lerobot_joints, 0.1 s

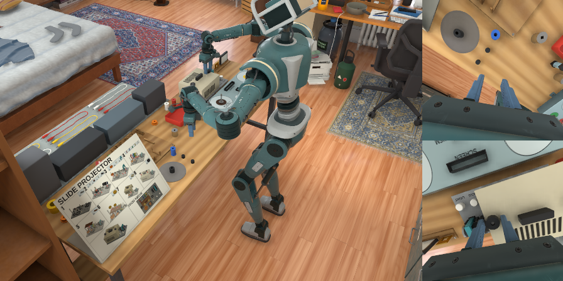R joints 79 30 -86 82 -99 87 -125, 525 -147 119, 0 0 -100, 7 100 0, 35. L joints 91 101 -99 132 85 -84 -126, 274 396 150, -1 -1 -100, 38 -92 0, 37. Torso joints 440. Base. Camera -457 1410 1201, 39 -63 -67, -85 -52 -1
{"right_j1.pos": 79.3, "right_j2.pos": 30.2, "right_j3.pos": -86.1, "right_j4.pos": 81.6, "right_j5.pos": -98.8, "right_j6.pos": 87.3, "right_j7.pos": -124.8, "right_grip.pos": 32, "left_j1.pos": 91.1, "left_j2.pos": 100.8, "left_j3.pos": -99.3, "left_j4.pos": 132.1, "left_j5.pos": 84.8, "left_j6.pos": -84.2, "left_j7.pos": -125.8, "left_grip.pos": 34, "t1.pos": 440.5, "forward.pos": 0.0, "left.pos": 0.0, "turn_left.pos": 0.0}

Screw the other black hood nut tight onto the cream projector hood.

{"right_j1.pos": 79.9, "right_j2.pos": 30.2, "right_j3.pos": -87.2, "right_j4.pos": 81.6, "right_j5.pos": -98.2, "right_j6.pos": 86.7, "right_j7.pos": -150.4, "right_grip.pos": 32, "left_j1.pos": 91.1, "left_j2.pos": 100.8, "left_j3.pos": -99.3, "left_j4.pos": 132.1, "left_j5.pos": 84.8, "left_j6.pos": -84.2, "left_j7.pos": -125.8, "left_grip.pos": 34, "t1.pos": 440.5, "forward.pos": 0.0, "left.pos": 0.0, "turn_left.pos": 0.0}
